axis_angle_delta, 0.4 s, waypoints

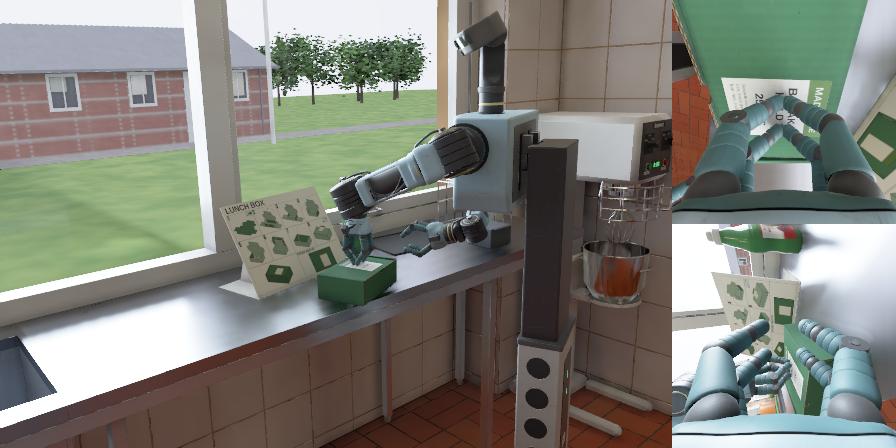R 354 -174 1048, 96 1 -27, -27 0 -96, 29, tips 18 -22 131, 19 23 131, -19 22 131, -19 -23 131. L 456 -24 1018, 0 0 -100, 100 0 0, 0, tips 18 5 131, 19 -6 132, -19 -7 131, -19 4 130. Base. Camera -361 1515 1553, 49 -84 -24, -87 -49 -4

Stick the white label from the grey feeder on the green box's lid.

right position: -0.2 -1.8 0.1; rotation: -0.02 -0.94 -0.35 0.9; gripper: 3.0; index: 0.0 0.1 0.0; middle: 0.0 0.0 0.0; ring: 0.0 0.0 0.0
left position: -0.6 0.0 1.2; rotation: -0.69 0.66 -0.30 0.2; gripper: 0.0; thumb: 0.0 -1.0 -0.5; index: 0.0 1.7 -0.9; middle: 0.0 1.5 -0.8; ring: 0.0 -1.5 -0.8
base: 0.0 0.0 0.0
